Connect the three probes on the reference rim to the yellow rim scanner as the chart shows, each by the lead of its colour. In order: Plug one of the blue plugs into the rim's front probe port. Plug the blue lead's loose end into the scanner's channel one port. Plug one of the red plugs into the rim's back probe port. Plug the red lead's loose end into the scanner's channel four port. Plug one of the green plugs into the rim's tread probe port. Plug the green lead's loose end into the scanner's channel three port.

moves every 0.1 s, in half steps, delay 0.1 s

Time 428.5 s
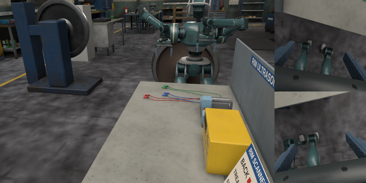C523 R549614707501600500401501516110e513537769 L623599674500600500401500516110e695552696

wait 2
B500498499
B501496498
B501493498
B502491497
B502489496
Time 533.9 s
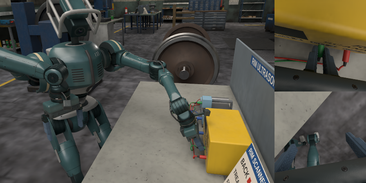C523 R433614423501600501430501429110e361537430 L564652448546588490479500402013e523588525

hold
hold
L496498500502500501514
hold
hold
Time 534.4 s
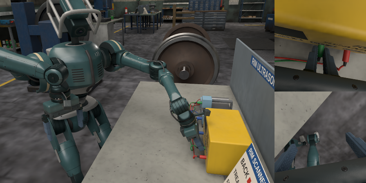C523 R433614423501600501430501429110e361537430 L564652448546588491479501402018e523588525

L499500502
L495496502
L484484505498500499500
L468470508
L451458510
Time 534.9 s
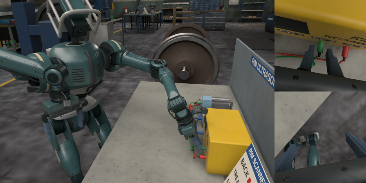C523 R433614423501600501430501429110e361537430 L561649449546588490479500402027e524586526

L439448512500500500540
L431438515500500500540
L436434513500500500540
L451434510502500501540
L469442506502500501540
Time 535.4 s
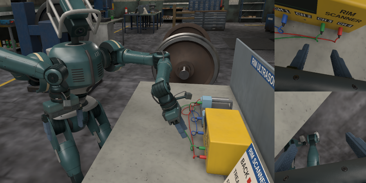C523 R433614423501600501430501429110e361537430 L544633452547588489478500402055e528577532

L488454501500500500540
L498472499500500500540
L503488499500500500533
hold
L500500500
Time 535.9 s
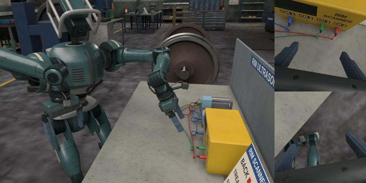C523 R433614423501600501430501429110e361537430 L542624453547588490478500402100e528572532

hold
hold
hold
hold
hold
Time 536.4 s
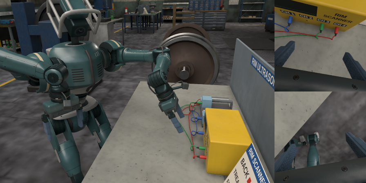C523 R433614423501600501430501429110e361537430 L542624453547588490478500402110e528572533

hold
hold
hold
hold
hold
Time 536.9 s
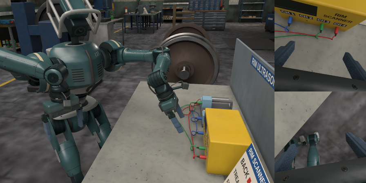C523 R433614423501600501430501429110e361537430 L542624453547588490478500402110e528572533

done
